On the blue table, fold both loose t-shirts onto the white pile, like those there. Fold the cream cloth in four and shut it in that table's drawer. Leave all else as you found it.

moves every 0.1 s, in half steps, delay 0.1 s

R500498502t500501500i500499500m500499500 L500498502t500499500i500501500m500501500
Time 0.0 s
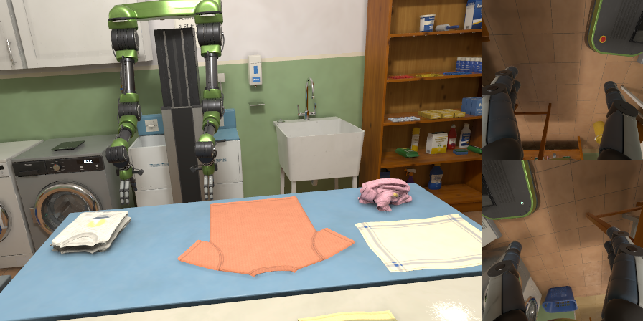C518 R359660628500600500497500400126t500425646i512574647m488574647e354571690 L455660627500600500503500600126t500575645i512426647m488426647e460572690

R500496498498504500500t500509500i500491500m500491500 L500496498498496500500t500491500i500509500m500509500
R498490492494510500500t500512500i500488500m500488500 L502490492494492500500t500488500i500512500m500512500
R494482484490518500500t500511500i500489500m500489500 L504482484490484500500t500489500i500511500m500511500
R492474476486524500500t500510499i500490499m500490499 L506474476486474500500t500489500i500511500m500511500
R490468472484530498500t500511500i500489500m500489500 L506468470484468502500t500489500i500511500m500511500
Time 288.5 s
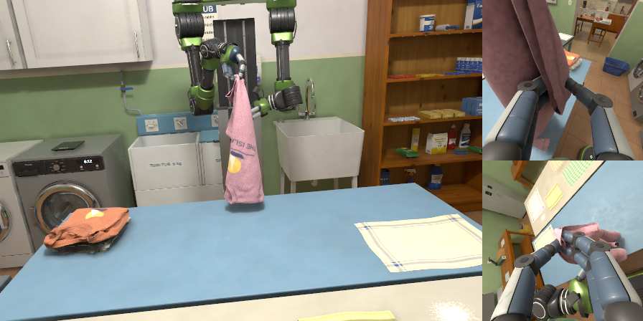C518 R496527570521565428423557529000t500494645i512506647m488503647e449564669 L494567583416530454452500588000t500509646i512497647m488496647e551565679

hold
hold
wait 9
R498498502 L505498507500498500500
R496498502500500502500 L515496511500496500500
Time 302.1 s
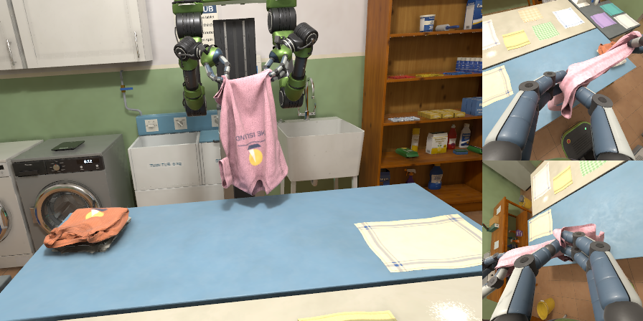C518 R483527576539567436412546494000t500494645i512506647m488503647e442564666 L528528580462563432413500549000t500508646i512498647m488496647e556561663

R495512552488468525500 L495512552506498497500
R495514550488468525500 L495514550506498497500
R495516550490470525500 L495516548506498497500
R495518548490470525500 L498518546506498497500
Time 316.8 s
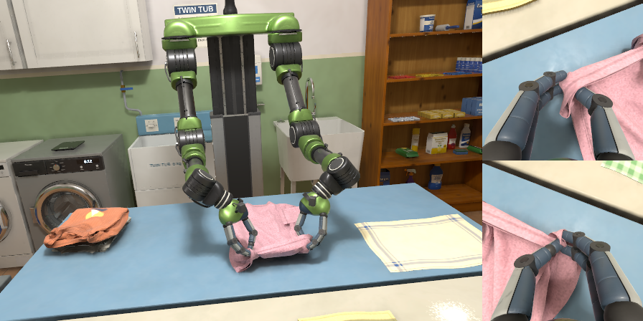C518 R499641464532582452417500445000t500495645i512506647m488502646e449583565 L544640467476581447409500541000t500508646i512498647m488496647e558584575

R542514498 L542514500
R540518500 L540518500
R536522500 L538522500
R530522499 L532522499
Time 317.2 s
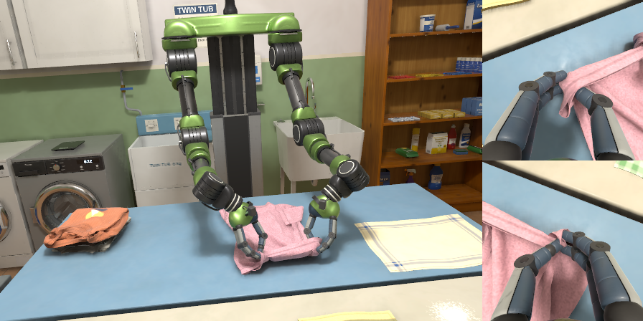C518 R506644463532582452417500445000t500495645i512506647m488503646e453581563 L551644467476581447409500541000t500508646i512498647m488496647e561581573

R524520500 L524520500
R516516502 L516516500
R510512501 L512512501
hold
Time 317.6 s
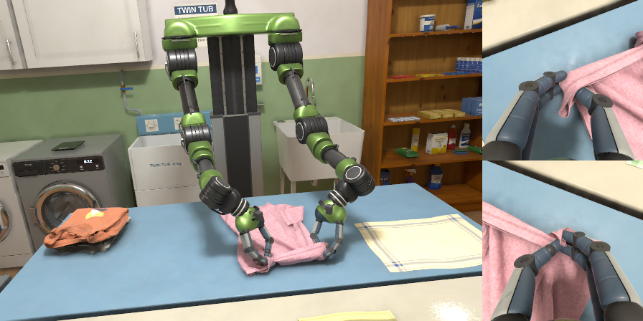C518 R509647462532582452417500445000t500495645i512506647m488503646e455578561 L554647466476581447409500541000t500508646i512498647m488496647e563579570

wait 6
R498496504 L498496504
hold
hold
hold
hold
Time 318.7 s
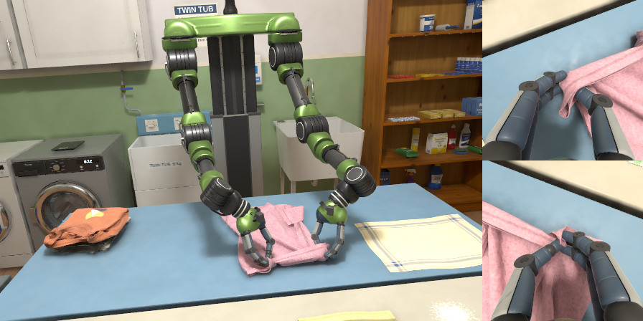C518 R509647462532581452417500445000t500495645i512506647m488503646e455578561 L554647466476581447409500541000t500508646i512498647m488496647e563579570

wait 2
Rt500524485i500479489m500482490 Lt500475485i500520488m500519489
Rt500508494i500494495m500498496 Lt500491493i500503495m500504495
Rt500486500i500514499m500517500 Lt500512499i500488498m500484499
Rt500479500i500519499m500523500 Lt500521500i500474500m500480500
Rt500474501i500523500m500526501 Lt500524501i500475500m500474501
Rt500483501i500515501m500516501 Lt500515501i500481501m500484501
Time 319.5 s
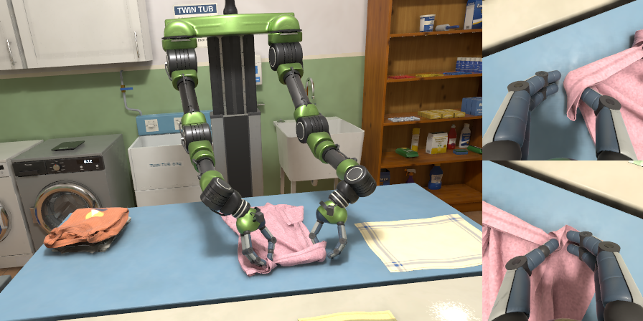C518 R509647462532582452417500445027t500477645i512522646m488521646e455578561 L554647466476581447409500541028t500524645i512479647m488479646e563579570

Rt500493500i500507500m500507500 Lt500505500i500493500m500493500
Ri500501500m500501500 Lm500499500
Rt500501500
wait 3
R498488504498500498500 L500496500
R493476505 L500492498
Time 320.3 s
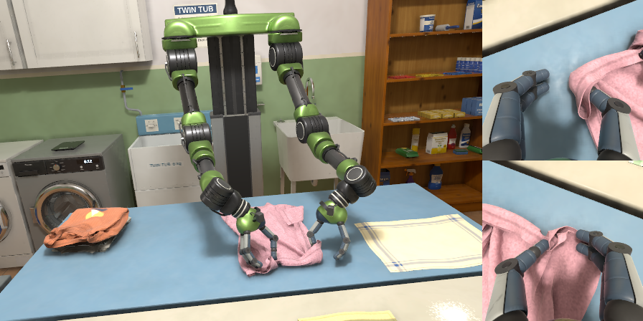C518 R509647462532581451417500445040t500471645i512528647m488528646e455578561 L554647466476581447409500541041t500530645i512472646m488472646e563579570

R489462509 L503488492
R483452512500502500500 L505486490
R474446515504506500500 L505486490
R468448519508510503500 L503486490498498500500
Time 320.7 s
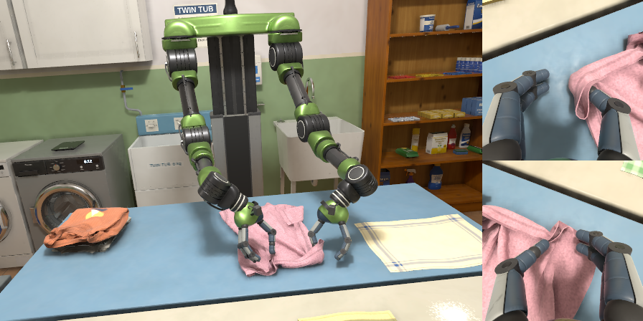C518 R507641464532581451416500446041t500471645i512528647m488528646e453582565 L555646464476581447409500541041t500530645i512472646m488472646e564576568

R464450520510514505500 L503490494498498502500
R461454524512516505500 L501492494496498502500
R457458526512518505500 L502492496496500502500
R455462527512518505500 L500492496
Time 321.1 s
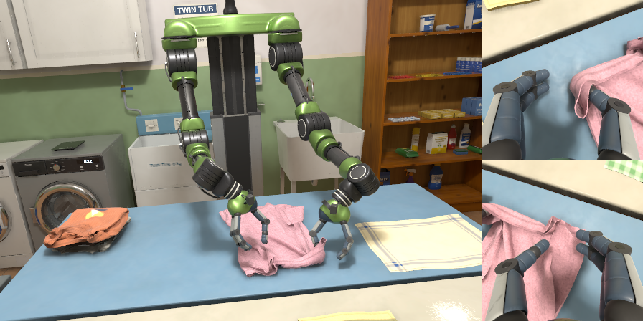C518 R501633467526585454412501453040t500471645i512528647m488528646e451586569 L556645463476580445408500540041t500530645i512472646m488472646e565575567

R451468527512516505500 L500494498496500502500
R449472529512514505500 L500494498
R447476529512514505500 L500496500
R447482531512514505500 L500496500498500502500
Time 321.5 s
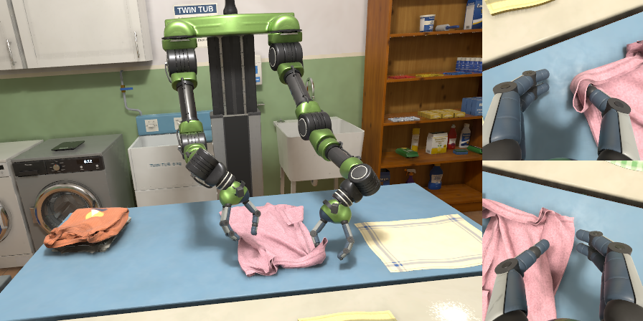C518 R493629471520588457408501461040t500471645i512528647m488528646e448589573 L556644462475579444409500540041t500530645i512472646m488472646e565575567

R453486527510512505500
R459490524508510505500
R468494519506508503500 L498496504498500500500
R476496514504506502500
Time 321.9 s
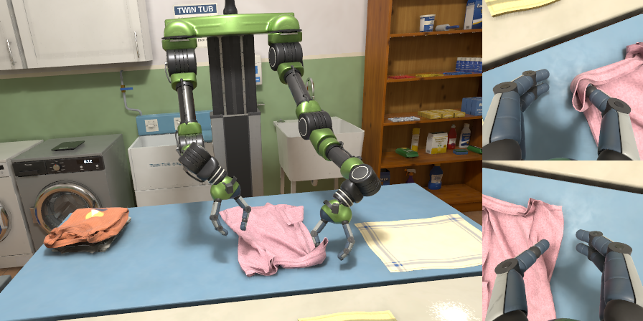C518 R486627475515591460406501466040t500471645i512528647m488528646e446591576 L556644462475579443409500540041t500530645i512472646m488472646e565574567

R485498510 L498498504
hold
hold
hold
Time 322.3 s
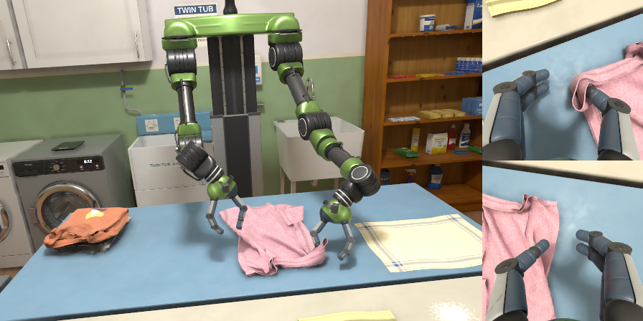C518 R484627476514591461405500468040t500471645i512528647m488528646e446592576 L556644462475578443409500540041t500530645i512472646m488472646e565575567

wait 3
B501500500
B501501500
B501501500
B502501500
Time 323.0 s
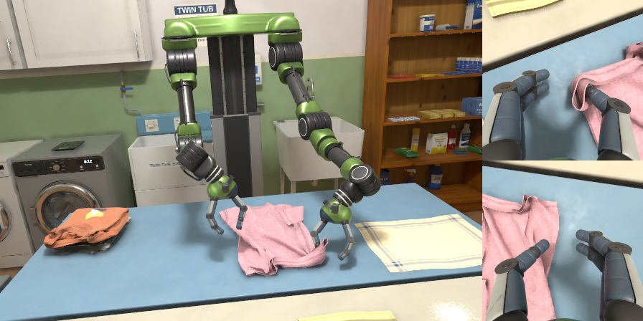C518 R484627476514591461405500468040t500471645i512528647m488528646e446592576 L556644461475578443409500540041t500530645i512472646m488472646e565575566

B502501500
B502502500
B503502500
B503502500
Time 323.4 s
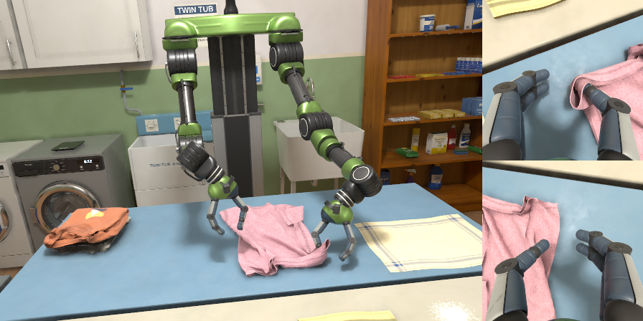C518 R485627475514591461405500468040t500471645i512528647m488528646e447592575 L557644460475578443409500540041t500530645i512472646m488472646e566575565

B503502500
B503502500
B504503500
R500498502 B504503500
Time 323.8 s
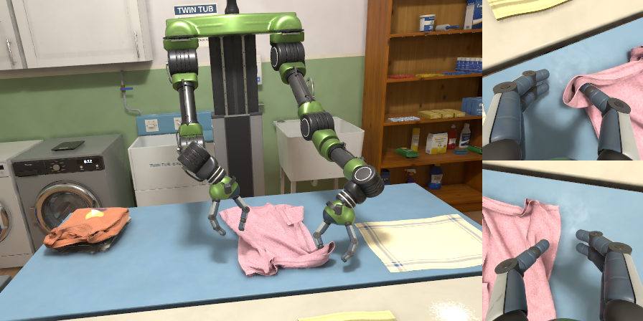C518 R486627473514591461405500468040t500471645i512528647m488528646e448592574 L558644459475578443409500540041t500530645i512472646m488472646e567575564

B504503500
B504503500
B504503500
B504503500
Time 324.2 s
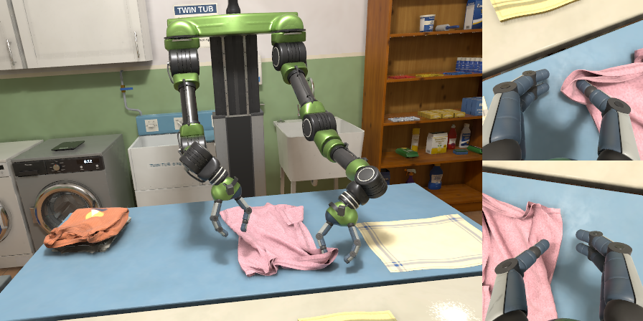C518 R488627472514591461405500468040t500471645i512528647m488528646e449592572 L559644457475578443409500540041t500530645i512472646m488472646e569575563

B504503500
B504503499
B505503499
B505503500
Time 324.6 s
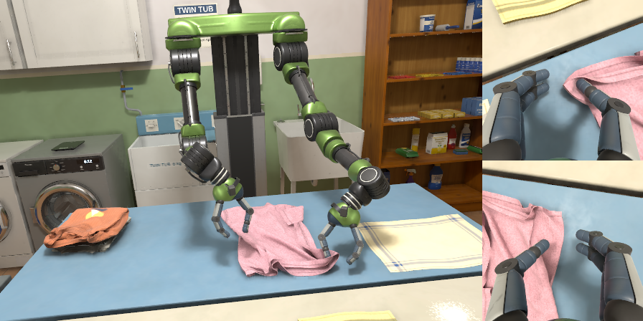C518 R489627470514591461405500468040t500471645i512528647m488528646e451592570 L560644456475578443409500541041t500530645i512472646m488472646e570575561

B505503500
B504503500
B504503500
B504503500
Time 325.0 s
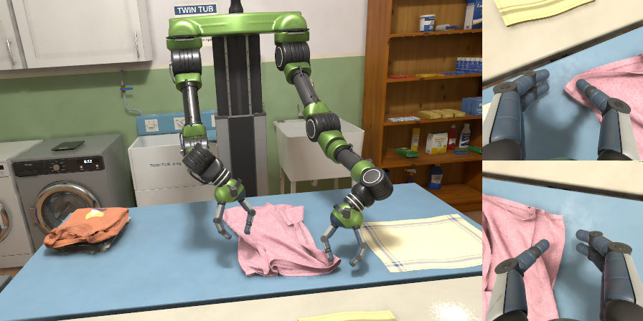C518 R491627468514591461405500468040t500471645i512528647m488528646e452592569 L562644454475578443409500541041t500530645i512472646m488472646e571575559

B504503500
B504503500
B504503500
B504502500
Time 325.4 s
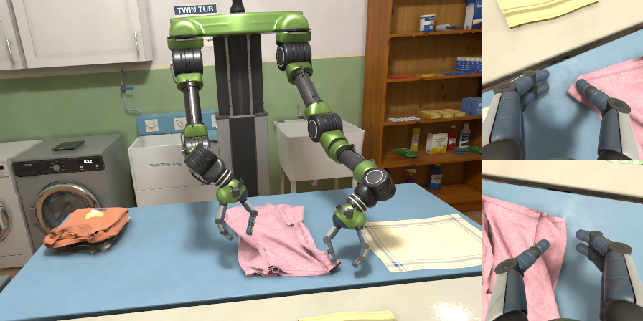C518 R492627467514591461405500468040t500471645i512528647m488528646e453592567 L563644452475578443409500541041t500530645i512472646m488472646e573575557

B504502500
B503502500
B503502500
B503502500
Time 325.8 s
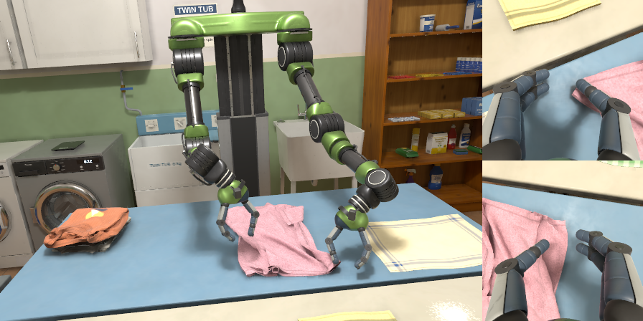C518 R493627465514591461405500468040t500471645i512528647m488528646e454592566 L564644451475578443409500541041t500530645i512472646m488472646e574575556

B503502500
B502502500
hold
B501501500
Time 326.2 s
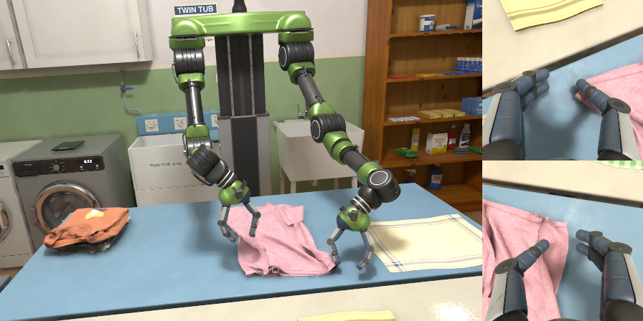C518 R494627464514591461405500468040t500471645i512528647m488528646e455592565 L565644450475578443409500541041t500530645i512472646m488472646e575575555

B502501500
hold
L500498502
hold
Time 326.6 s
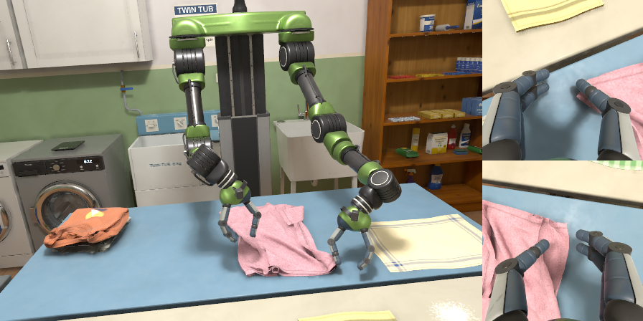C518 R494627464514591461405500468040t500471645i512528647m488528646e456592564 L566644449475578443409500541041t500530645i512472646m488472646e575575554

B503502500
B506505500
B508506500
hold
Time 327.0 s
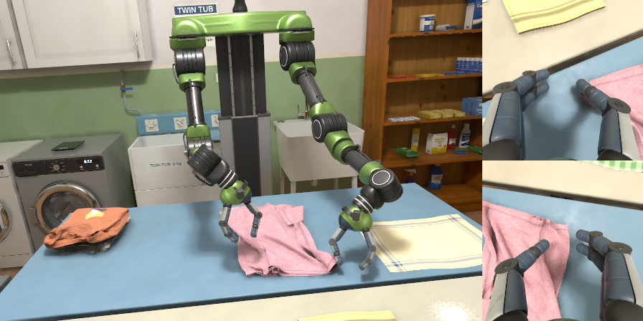C518 R496627462514591461405501468040t500471645i512528647m488528646e457592562 L567644447475578443409500541041t500530645i512472646m488472646e577574552

hold
hold
hold
hold
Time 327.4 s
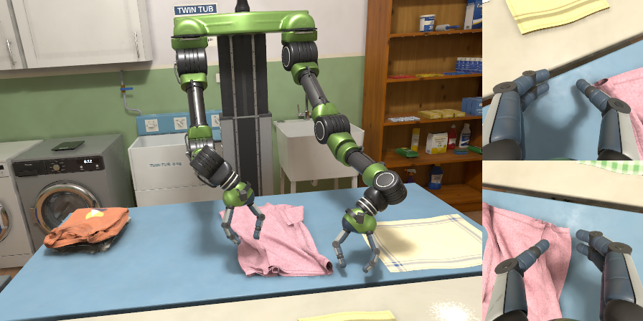C518 R496627462514591461405500468040t500471645i512528647m488528646e458592562 L568644447475578443409500541041t500530645i512472646m488472646e577575552

hold
hold
hold
hold
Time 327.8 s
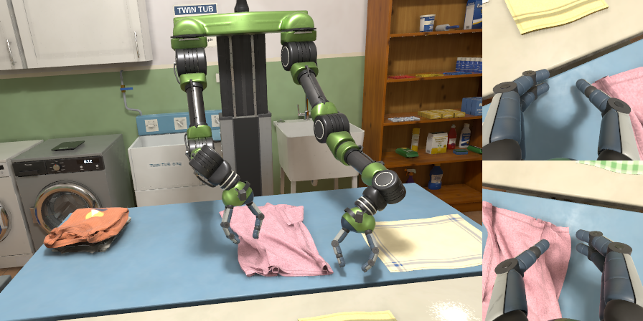C518 R496627461514591461405500468040t500471645i512528647m488528646e457592562 L568644447475578443409500541041t500530645i512472646m488472646e577574552

hold
hold
hold
hold
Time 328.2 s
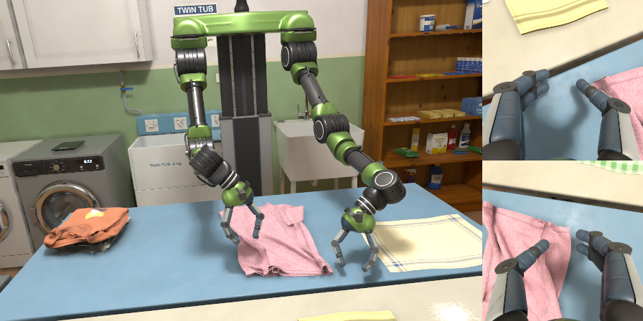C518 R496627462514591461405500468040t500471645i512528647m488528646e457592562 L568644447475578443409500541041t500530645i512472646m488472646e577575552

Ri500499500 L500496504
R500502502502500500500t500505500i500495500m500495500 L497488506502498498500t500496500i500505500m500505500
R502508502506502503500 L495476512504494498500
R504516500510504503500 L492458517508490497500t500496500
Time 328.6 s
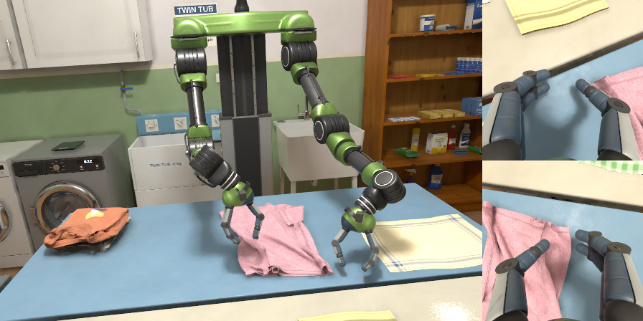C518 R496627461513591462405501468034t500474645i512525647m488525646e458592562 L568643447476579444408500540035t500527645i512475646m488475646e576576553

R506522499514506505500t500506499i500495499m500496499 L490448523513486495500t500497500
R506526497516508506500t500501500i500499500m500500501 L485448527517482494500t500491497i500507498m500507498
R506526497518510506500m500499500 L483458528523480494500t500498500i500502500m500502500
R504526496520510504500 L481470528527478495500t500493498i500506499m500506499
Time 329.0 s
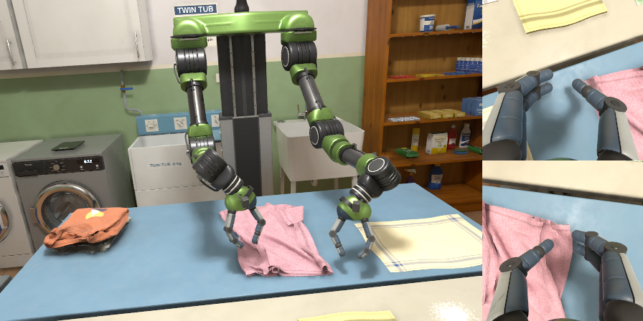C518 R497632461509595469404500472029t500477645i512522646m488523647e459589558 L566635451483584449405500531024t500521644i512480645m488480645e573582559

R504524496520510504500 L481478526531478495500t500503502i500497501m500497501
R504522496518510504500 L479486526530478497500
R504522498518510504500 L479488524532478497500
R502520498516512504500 L480490522530478497500
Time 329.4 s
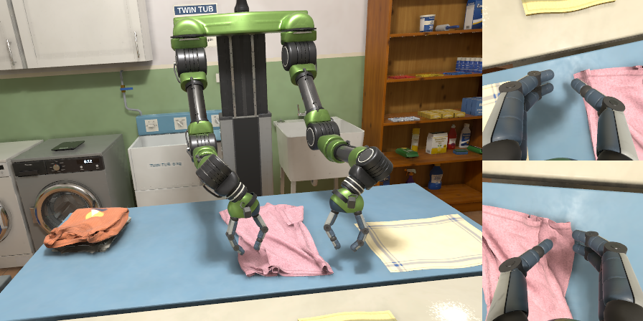C518 R498636460506598479403501477029t500476645i512523646m488523646e461585553 L563633455490592462402498519028t500523645i512478646m488478646e570582559

R502518496516512504500 L478490522533480495500t500501500
R502518496516512504500 L478492522533480495500
R504516496518510504500 L476492522533480495500
R502514498518510504500 L474494521530478497500
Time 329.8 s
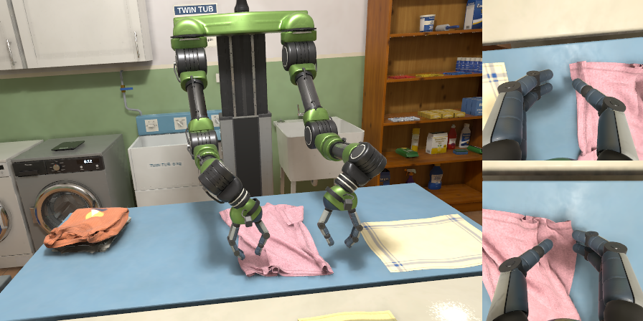C518 R498639460502599488401501484029t500476645i512523646m488523646e462581549 L560632459496598478400498507030t500524646i512477646m488477646e568580556

R502512498518510502500 L474494519530478497500
R502510500514510501500 L476496518526480497500
R502506500512508501500 L478496516524484496500
R500504500510506503500 L485498513518488498500
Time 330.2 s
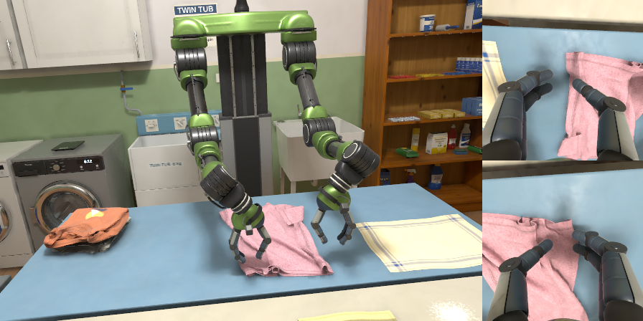C518 R499641459501600497401501489029t500476645i512523646m488523646e463576544 L556632462499600494400499496030t500524646i512477646m488477646e566577553

L489496509514492499500
R500500502504504500500 L493498507508494499500
L495498506
hold
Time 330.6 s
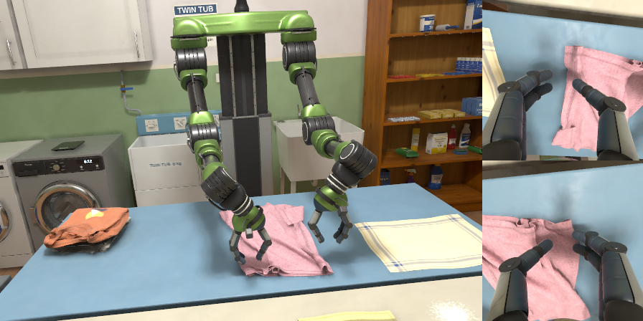C518 R499642459500600500400500491029t500476645i512523646m488523646e464574542 L555632463500600500400500492030t500524646i512477646m488477646e565576551

R498498502500500500500
hold
hold
hold
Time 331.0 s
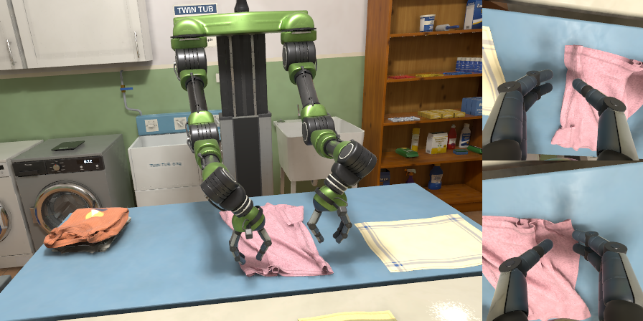C518 R499642459500600500400500491029t500476645i512523646m488523646e464574542 L555632463500600500400500491030t500524646i512477646m488477646e565575551

R500500504 L502502498500500498500
R501500506 L505506492501500494500
R501504506 L510514483501500490500
R501508506 L512522477499500486500
R501512506 L514530477500500484500
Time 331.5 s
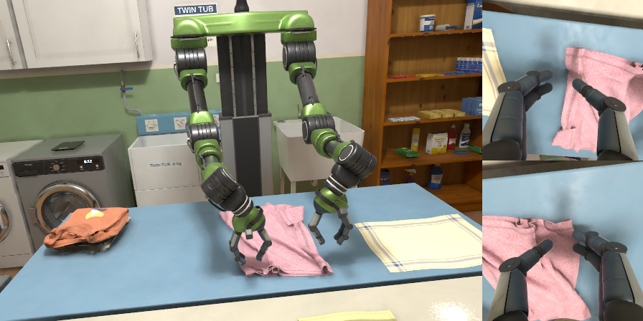C518 R499642459500600500400500491029t500476645i512523646m488523646e464574542 L556633461504600501400504491030t500524646i512477646m488477646e565572548

R501516506 L512534481500502482500
R501518506 L507538489502500484500
R499520506 L503540494501500488500
R500518504 L500538500
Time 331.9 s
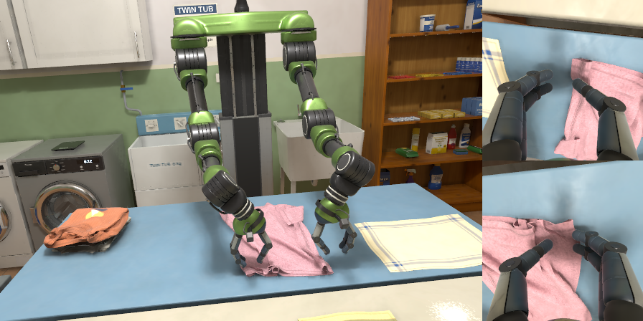C518 R499645459500600500400500491029t500476645i512523646m488523646e464574542 L558639457512599501401513492030t500524646i512477646m488477646e563566543

R500518504 L500532504
R500512504 L500524504
R500508504 L499516506
R500504504 L500508504
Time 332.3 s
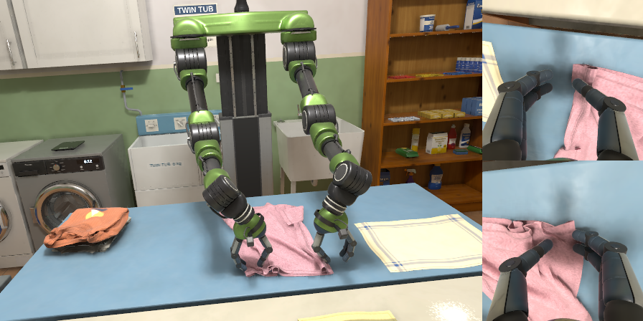C518 R499648460500600500400500491029t500476645i512523646m488523646e464573541 L558645457514599502401514492030t500524646i512477646m488477646e563562541

hold
hold
hold
hold
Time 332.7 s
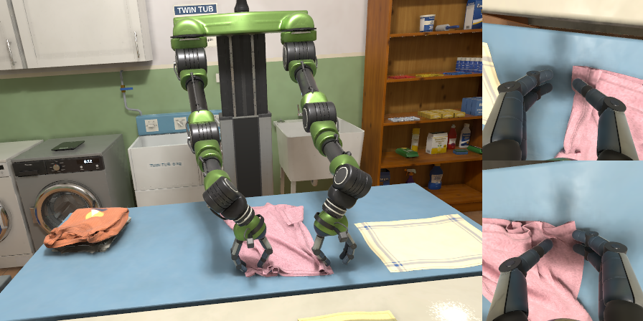C518 R499649460500600500400500491029t500476645i512523646m488523646e464573541 L558646456514599501401514492030t500524646i512477646m488477646e563561540

hold
hold
L499494508
L501494510
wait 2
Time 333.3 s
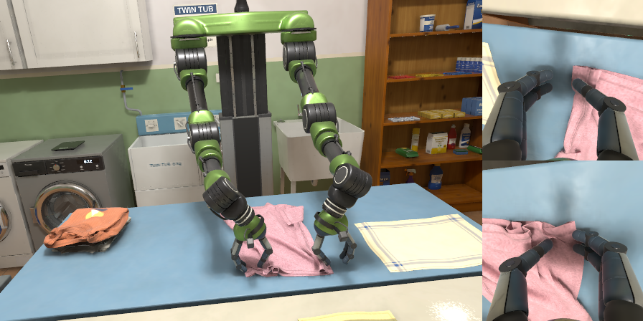C518 R499649460500600500400500491029t500476645i512523646m488523646e464573541 L558646457514599501401514492030t500524646i512477646m488477646e563563541

hold
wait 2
R500500502 L499500506
R500504502 L499502506
R500506504 L499504506
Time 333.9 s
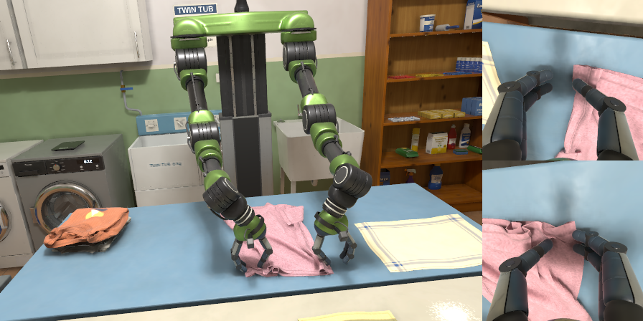C518 R499649460500600500400500491029t500476645i512523646m488523646e464573541 L558646457514599501401514492030t500524646i512477646m488477646e563563541

R498506504 L499504506
R498508504 L499506506
R498508504 L501504506
R500510504m500501500 L501504506
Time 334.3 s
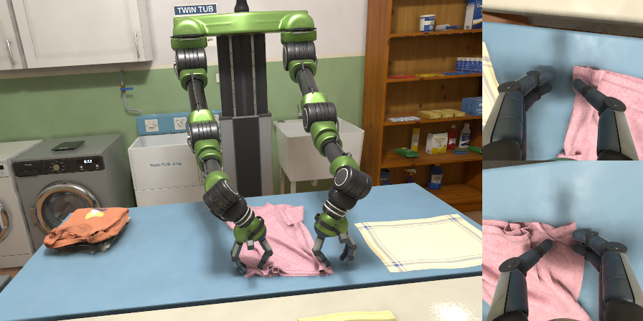C518 R499650459500600500400500491029t500476645i512523646m488522646e464572540 L558648457514599501401514492030t500524646i512477646m488477646e563560540

R500508504 L502504504
Rm500501501 L500506504
R497506506t500499501 L500506504
hold
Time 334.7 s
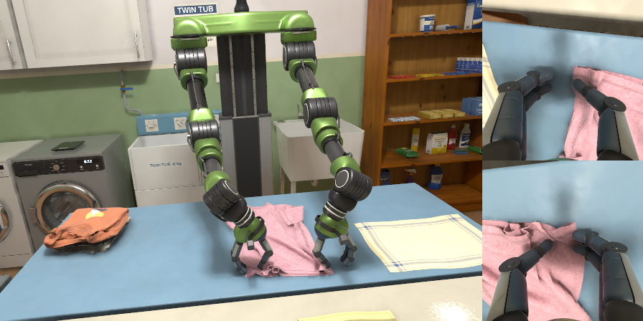C518 R499650459500600500400500491029t500477645i512523646m488523646e464571540 L558649457514599501401514492030t500524646i512477646m488477646e564556537

R497506506 L499500506
hold
Rt500498501
hold
